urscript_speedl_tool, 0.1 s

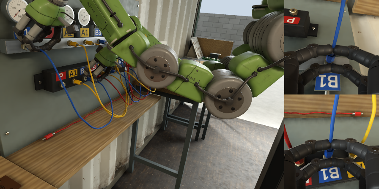R -182 239 736, -54 84 4, -31 -16 -94, 0, tips 18 -7 130, 18 6 130, -18 5 133, -18 -5 132. L -295 99 545, -50 85 18, -34 0 -94, 0, tips 18 9 131, 18 -6 131, -18 -5 132, -18 5 131. Base. Camera 452, 4 36 93, 100 -10 0

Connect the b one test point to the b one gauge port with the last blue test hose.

speedl(in_tool([-0.018, -0.001, 0.006, 0.04, -0.01, 0.07]), a=5) # right
rq_move(255) # right
set_thumb([0.000, 0.021, -0.012]) # right
set_index([0.000, -0.019, -0.012]) # right
set_middle([0.000, -0.020, -0.020]) # right
set_ring([0.000, 0.020, -0.010]) # right
speedl(in_tool([-0.018, 0.001, 0.016, 0.04, -0.02, 0.08]), a=5) # left
rq_move(255) # left
set_thumb([0.000, -0.026, -0.010]) # left
set_index([0.000, 0.020, -0.011]) # left
set_middle([0.000, 0.029, -0.026]) # left
set_ring([0.000, -0.020, -0.010]) # left
set_base([-0.003, 0.000, 0.01])
